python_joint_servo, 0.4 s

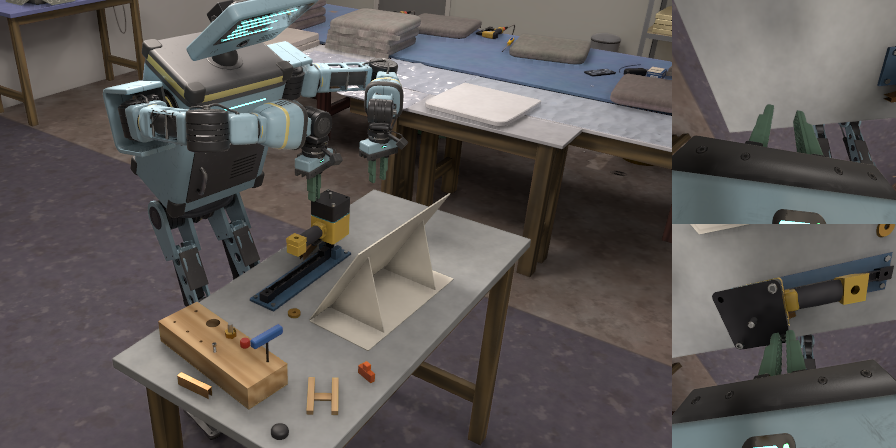R joints 123 8 -100 100 -79 80 -102, 402 39 200, 0 0 -100, 21 -98 0, 8. L joints 96 76 -80 130 84 -88 45, 361 339 146, 1 0 -100, -16 -99 0, 29. Torso joints 452. Base. Camera 1638 -1112 1042, -62 62 -48, 70 71 2
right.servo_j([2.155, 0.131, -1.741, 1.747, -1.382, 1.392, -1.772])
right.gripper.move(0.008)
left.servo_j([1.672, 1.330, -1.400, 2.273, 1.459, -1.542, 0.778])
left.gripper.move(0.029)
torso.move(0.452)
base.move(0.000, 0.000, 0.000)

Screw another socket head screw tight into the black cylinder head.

right.servo_j([2.212, 0.126, -1.793, 1.751, -1.336, 1.339, -0.922])
right.gripper.move(0.000)
left.servo_j([1.675, 1.329, -1.398, 2.275, 1.461, -1.545, 0.780])
